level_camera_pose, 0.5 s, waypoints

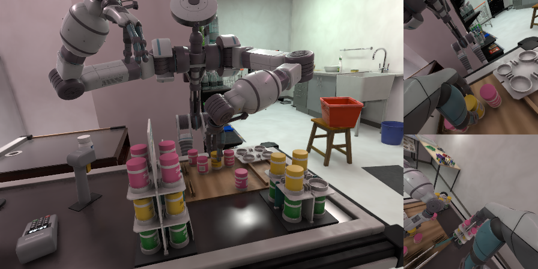R -224 -19 799, 0 100 0, 58 0 -81, 119, tips 21 -14 152, 30 130 154, 6 130 155. L 35 391 895, 0 100 0, 30 0 -95, 38, tips 21 -29 153, 30 -88 155, 6 -87 154. Camera 469, -2 31 95, 100 7 0
R444495450500600500558500419119t500500500i500500500m500500500 L509598474500600500530500405038t500500500i500500500m500500500

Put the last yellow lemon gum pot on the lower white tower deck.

L519576461500600500564500423023t501490498i500507498m500503499
